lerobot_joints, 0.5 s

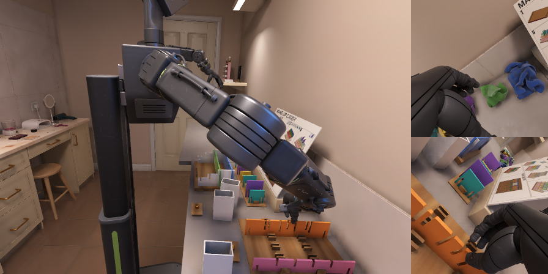R joints 57 68 -93 86 134 -36 -101, 459 -318 77, 18 5 -98, 20 98 9, 13, tips 12 26 105, 20 52 105, 5 52 105, -8 34 55, -18 33 50. L joints 41 118 -35 126 99 -50 22, 388 416 417, 0 0 -100, -100 0 0, 81, tips 13 10 103, 18 -89 104, 3 -89 105, -11 -90 102, -24 -88 86. Torso joints 933. Base. Camera 56 -761 497, 23 93 -30, 97 -23 4
{"right_j1.pos": 56.5, "right_j2.pos": 68.2, "right_j3.pos": -92.7, "right_j4.pos": 85.8, "right_j5.pos": 134.3, "right_j6.pos": -36.1, "right_j7.pos": -100.9, "right_grip.pos": 16, "right_thumb_x.pos": 12.5, "right_thumb_y.pos": 26.3, "right_thumb_z.pos": 104.6, "right_index_x.pos": 19.9, "right_index_y.pos": 52.2, "right_index_z.pos": 105.1, "right_middle_x.pos": 4.7, "right_middle_y.pos": 51.6, "right_middle_z.pos": 105.4, "right_ring_x.pos": -8.2, "right_ring_y.pos": 33.6, "right_ring_z.pos": 55.4, "right_little_x.pos": -18.2, "right_little_y.pos": 33.3, "right_little_z.pos": 49.5, "left_j1.pos": 40.8, "left_j2.pos": 118.3, "left_j3.pos": -34.9, "left_j4.pos": 125.6, "left_j5.pos": 99.3, "left_j6.pos": -50.2, "left_j7.pos": 22.4, "left_grip.pos": 100, "left_thumb_x.pos": 12.6, "left_thumb_y.pos": 10.3, "left_thumb_z.pos": 103.3, "left_index_x.pos": 17.8, "left_index_y.pos": -89.0, "left_index_z.pos": 104.3, "left_middle_x.pos": 3.3, "left_middle_y.pos": -89.5, "left_middle_z.pos": 105.3, "left_ring_x.pos": -10.6, "left_ring_y.pos": -90.1, "left_ring_z.pos": 102.1, "left_little_x.pos": -23.7, "left_little_y.pos": -87.9, "left_little_z.pos": 85.8, "t1.pos": 933.1, "forward.pos": 0.0, "left.pos": 0.0, "turn_left.pos": 0.0}

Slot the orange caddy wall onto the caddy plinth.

{"right_j1.pos": 55.8, "right_j2.pos": 67.7, "right_j3.pos": -92.4, "right_j4.pos": 84.7, "right_j5.pos": 134.8, "right_j6.pos": -35.4, "right_j7.pos": -101.3, "right_grip.pos": 16, "right_thumb_x.pos": 12.6, "right_thumb_y.pos": 26.1, "right_thumb_z.pos": 103.9, "right_index_x.pos": 20.6, "right_index_y.pos": 51.8, "right_index_z.pos": 105.1, "right_middle_x.pos": 4.9, "right_middle_y.pos": 51.4, "right_middle_z.pos": 105.4, "right_ring_x.pos": -8.2, "right_ring_y.pos": 33.5, "right_ring_z.pos": 55.4, "right_little_x.pos": -18.0, "right_little_y.pos": 33.3, "right_little_z.pos": 49.6, "left_j1.pos": 40.8, "left_j2.pos": 118.3, "left_j3.pos": -34.9, "left_j4.pos": 125.7, "left_j5.pos": 99.2, "left_j6.pos": -50.2, "left_j7.pos": 22.5, "left_grip.pos": 100, "left_thumb_x.pos": 12.6, "left_thumb_y.pos": 10.3, "left_thumb_z.pos": 103.3, "left_index_x.pos": 17.8, "left_index_y.pos": -89.0, "left_index_z.pos": 104.3, "left_middle_x.pos": 3.3, "left_middle_y.pos": -89.5, "left_middle_z.pos": 105.3, "left_ring_x.pos": -10.6, "left_ring_y.pos": -90.1, "left_ring_z.pos": 102.1, "left_little_x.pos": -23.7, "left_little_y.pos": -87.8, "left_little_z.pos": 85.8, "t1.pos": 933.1, "forward.pos": 0.0, "left.pos": 0.0, "turn_left.pos": 0.0}
